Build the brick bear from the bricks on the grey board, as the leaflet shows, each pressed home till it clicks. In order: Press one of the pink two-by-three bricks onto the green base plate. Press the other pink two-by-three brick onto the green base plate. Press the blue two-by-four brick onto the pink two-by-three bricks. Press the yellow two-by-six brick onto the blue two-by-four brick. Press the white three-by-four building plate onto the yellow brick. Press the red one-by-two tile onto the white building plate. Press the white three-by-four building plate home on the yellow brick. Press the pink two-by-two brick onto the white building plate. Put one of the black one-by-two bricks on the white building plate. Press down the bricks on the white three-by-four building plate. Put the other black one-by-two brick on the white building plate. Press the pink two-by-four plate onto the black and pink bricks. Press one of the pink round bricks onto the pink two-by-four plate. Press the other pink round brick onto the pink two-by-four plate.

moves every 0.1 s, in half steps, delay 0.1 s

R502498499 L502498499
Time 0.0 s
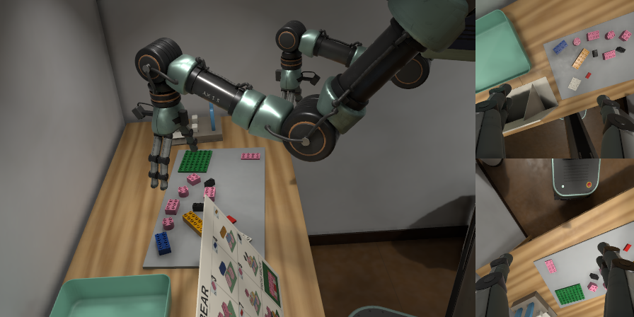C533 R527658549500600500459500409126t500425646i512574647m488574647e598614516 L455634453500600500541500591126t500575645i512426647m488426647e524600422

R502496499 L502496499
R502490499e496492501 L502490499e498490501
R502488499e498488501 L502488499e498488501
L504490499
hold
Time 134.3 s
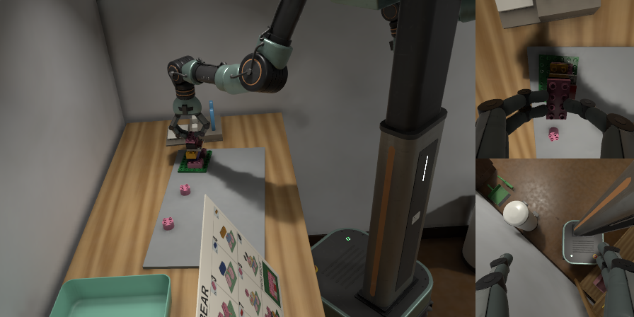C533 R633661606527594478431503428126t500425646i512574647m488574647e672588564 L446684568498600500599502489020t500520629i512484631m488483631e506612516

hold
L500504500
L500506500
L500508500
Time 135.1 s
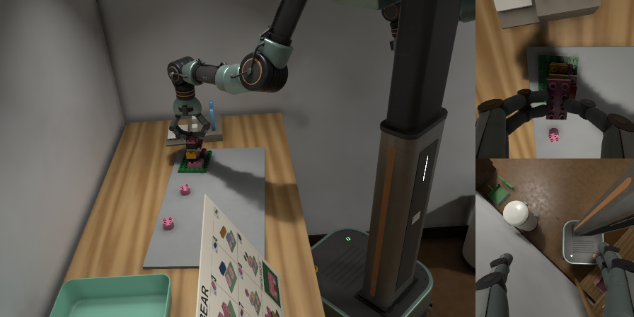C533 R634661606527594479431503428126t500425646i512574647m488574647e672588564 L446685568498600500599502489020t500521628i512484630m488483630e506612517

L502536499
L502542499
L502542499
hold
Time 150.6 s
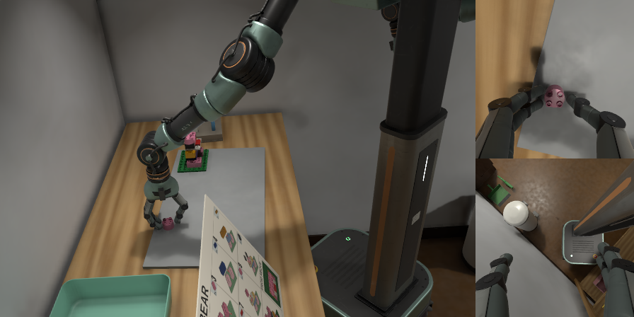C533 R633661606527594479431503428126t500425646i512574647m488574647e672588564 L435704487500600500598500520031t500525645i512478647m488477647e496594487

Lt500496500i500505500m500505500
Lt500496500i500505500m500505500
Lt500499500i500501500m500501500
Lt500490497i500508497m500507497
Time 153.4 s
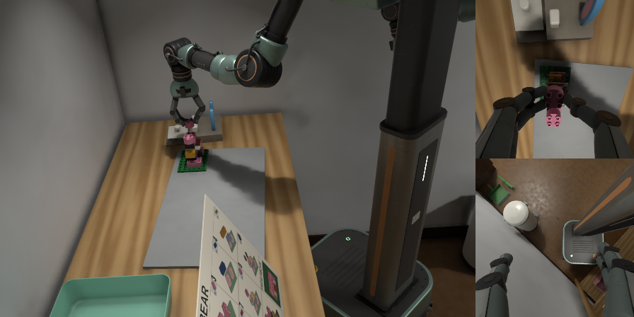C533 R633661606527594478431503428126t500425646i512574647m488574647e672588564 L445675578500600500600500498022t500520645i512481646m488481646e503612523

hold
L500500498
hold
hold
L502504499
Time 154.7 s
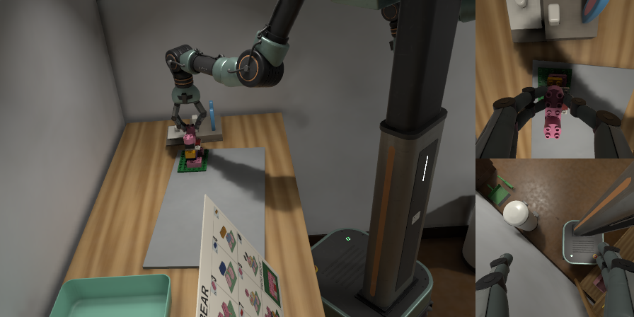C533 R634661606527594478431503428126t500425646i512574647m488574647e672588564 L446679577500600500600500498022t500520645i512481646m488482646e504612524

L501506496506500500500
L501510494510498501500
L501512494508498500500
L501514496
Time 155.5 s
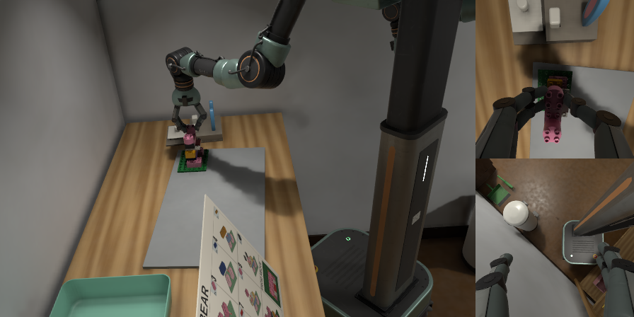C533 R634661606527594479431503428126t500425646i512574647m488574647e672588564 L446680577499600506600501499022t500521645i512482646m488482646e504612521

hold
hold
L500504498494500499500t500481492i500516494m500514495
L500502498490500499500t500493498i500506499m500505499
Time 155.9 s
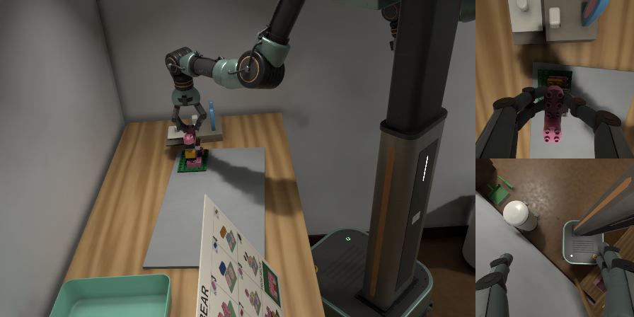C533 R634661606527594479431503428126t500425646i512574647m488574647e672588564 L446680577500600505600500499022t500521645i512481646m488482646e504612522

L500500498492500500500t500501500i500499500m500499500
L502498499t500502500i500498500m500498500
L502488499498500500500t500503500i500497500m500497500
L503476497t500503500i500496500m500496500
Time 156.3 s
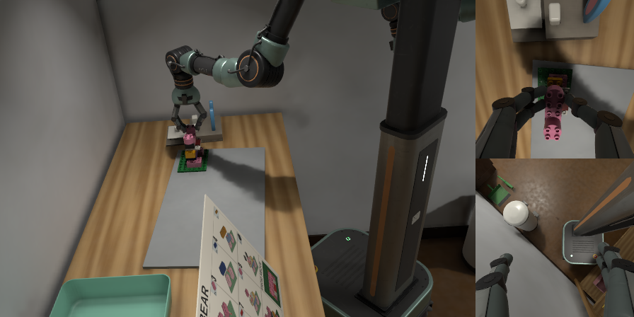C533 R633661606527594478431503428126t500425646i512574647m488574647e672588564 L446680577500600501600500499027t500523645i512479647m488480646e504612524

L501454496t500513500i500485500m500487500
L501436490t500520501i500479500m500479501
L499424463t500526501i500474500m500474501
L501428432t500520500i500479500m500478500
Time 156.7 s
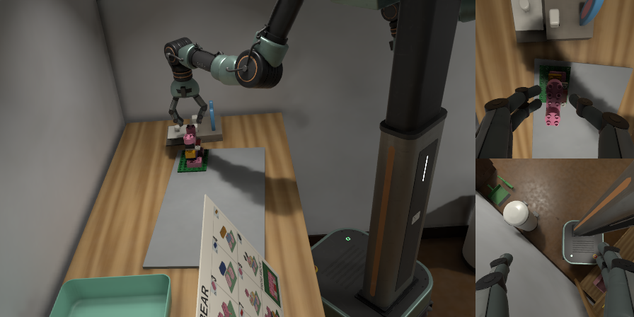C533 R633661606527594478431503428126t500425646i512574647m488574647e672588564 L446669575500600500600500499057t500538646i512464647m488465647e502610517

L502440403
L504456389
L503472393
L503484410
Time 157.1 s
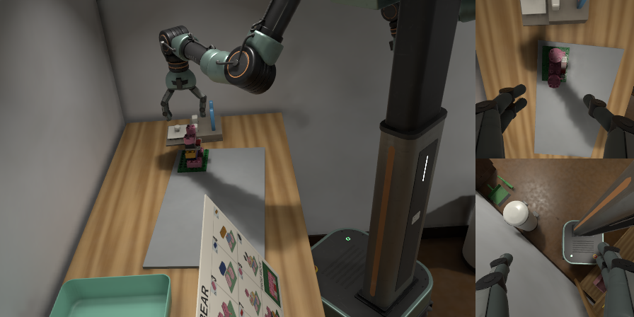C533 R633661606527594478431503428126t500425646i512574647m488574647e673588564 L446658555500600500600500499089t500554646i512447647m488448647e495595490

L502494436
L503498457
L503500480
L502500492
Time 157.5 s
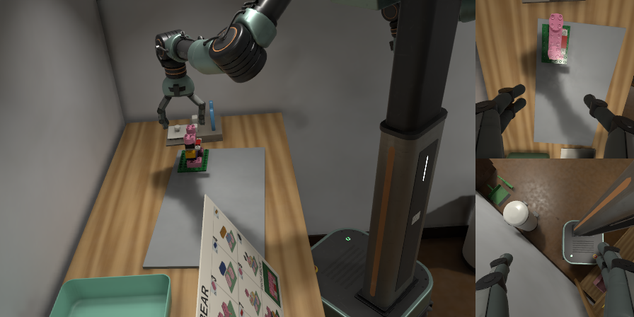C533 R633661606527594479431503428126t500425646i512574647m488574647e673588564 L446657542500600500600500499090t500554645i512447647m488447647e491582478

hold
L500498500
hold
hold
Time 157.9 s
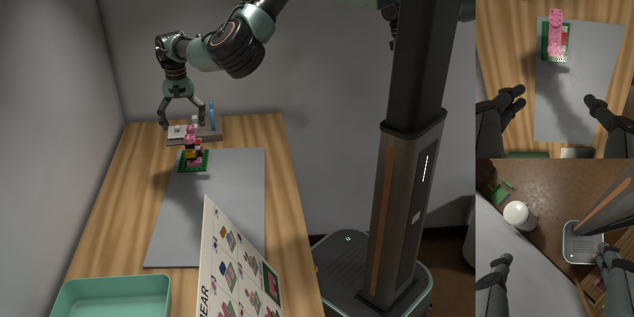C533 R633661606527594479431503428126t500425646i512574647m488574647e673588564 L446657542500600500600500499090t500554645i512447647m488447647e491582478

hold
hold
hold
hold
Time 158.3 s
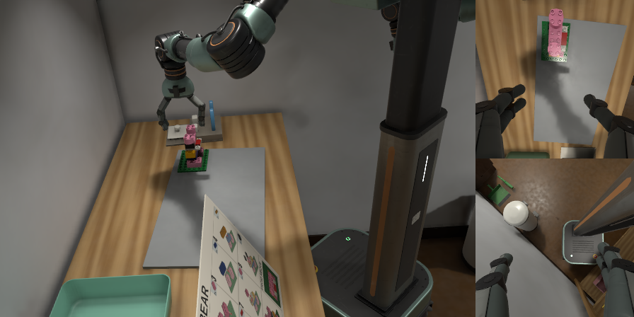C533 R633661606527594479431503428126t500425646i512574647m488574647e672588564 L446657542500600500600500499090t500554645i512447647m488447647e491582478

hold
hold
hold
hold
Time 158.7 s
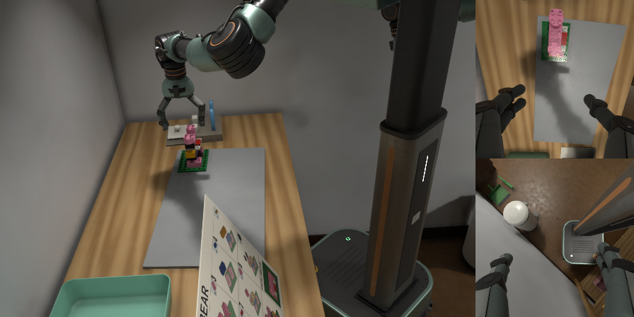C533 R633661606527594479431503428126t500425646i512574647m488574647e672588564 L446657542500600500600500499090t500554645i512447647m488447647e491582478

done
